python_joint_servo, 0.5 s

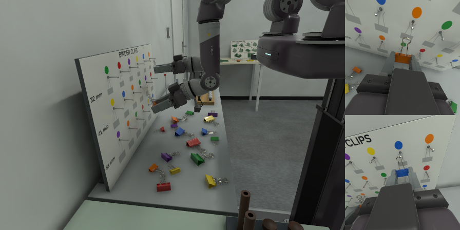R joints -7 32 65 85 6 -86 1, 540 -156 284, 99 2 -11, 2 -100 0, 32. L joints -36 58 34 91 36 -67 10, 511 10 172, 90 2 -44, 7 -99 11, 41. Torso joints 838. Base. Camera 310 678 425, 19 -90 -39, -98 -19 -5
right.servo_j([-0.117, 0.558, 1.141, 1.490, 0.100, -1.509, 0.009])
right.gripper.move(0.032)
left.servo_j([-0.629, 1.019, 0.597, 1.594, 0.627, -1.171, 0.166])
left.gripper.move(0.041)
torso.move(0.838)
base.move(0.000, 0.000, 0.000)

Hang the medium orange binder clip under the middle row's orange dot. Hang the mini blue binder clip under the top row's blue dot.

right.servo_j([-0.117, 0.555, 1.123, 1.513, 0.100, -1.513, 0.009])
right.gripper.move(0.021)
left.servo_j([-0.602, 1.061, 0.660, 1.457, 0.596, -1.311, 0.030])
left.gripper.move(0.030)
torso.move(0.835)
